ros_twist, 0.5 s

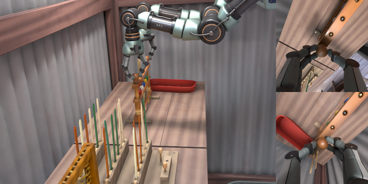R 611 -144 221, 0 0 -100, 75 66 0, 22, tips 0 -21 146, 12 18 146, -12 18 147. L 612 140 222, -1 0 -100, -86 -52 1, 21, tips 0 21 145, 12 -18 147, -12 -17 147. Base. Camera 349 1373 613, 19 -92 -35, -98 -18 -7

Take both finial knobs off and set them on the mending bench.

right_twist: {linear: {x: -0.002, y: 0.000, z: 0.001}, angular: {x: -0.01, y: 0.01, z: 1.99}}
right_gripper: {position: 0.006}
right_thumb: {thumb_x: 0.000, thumb_y: 0.000, thumb_z: 0.000}
right_index: {index_x: 0.000, index_y: 0.000, index_z: 0.000}
right_middle: {middle_x: 0.000, middle_y: 0.000, middle_z: 0.000}
left_twist: {linear: {x: -0.001, y: 0.000, z: 0.002}, angular: {x: 0.01, y: 0.02, z: 1.98}}
left_gripper: {position: 0.007}
left_thumb: {thumb_x: 0.000, thumb_y: 0.000, thumb_z: 0.000}
left_index: {index_x: 0.000, index_y: 0.000, index_z: 0.000}
left_middle: {middle_x: 0.000, middle_y: 0.000, middle_z: 0.000}
cmd_vel: {linear: {x: 0.000, y: 0.000}, angular: {z: 0.000}}
